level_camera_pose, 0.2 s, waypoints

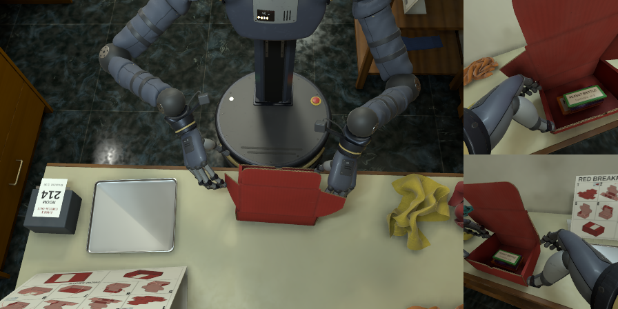R -96 1086 469, 64 76 -15, -10 -11 -99, 82, tips 15 -1 124, 21 97 125, 4 94 125, -13 95 121, -27 94 107. L 157 1127 424, -39 92 3, 3 -2 100, 80, tips 15 1 125, 20 -94 126, 4 -95 125, -13 -94 122, -27 -93 108. Base. Camera 1218, -6 90 42, 100 7 0
R476771367564576485490489401082t500500500i500500500m500500500r500500500l500500500 L539782356461592503503498600080t500500500i500500500m500500500r500500500l500500500 B500500500

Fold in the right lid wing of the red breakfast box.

R477772367564576485490489401080t500501500i501495500l500502500 L540788356463593504504497600080t487500499i496501500l499498499
